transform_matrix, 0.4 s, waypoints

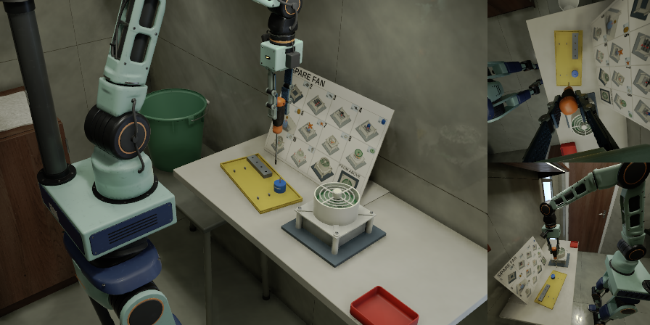R 482 -10 297, -3 -1 -100, 100 6 -3, 33. Base. Camera -381 -992 955, 51 67 -54, 80 -61 0
matrix: -0.063 0.998 -0.025 0.482 0.998 0.062 -0.012 -0.010 -0.010 -0.026 -1.000 0.297; gripper: 0.033
base: 0.000 0.000 0.000

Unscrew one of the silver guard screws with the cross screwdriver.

matrix: 0.714 0.700 -0.023 0.463 0.700 -0.714 -0.005 -0.068 -0.020 -0.013 -1.000 0.312; gripper: 0.000
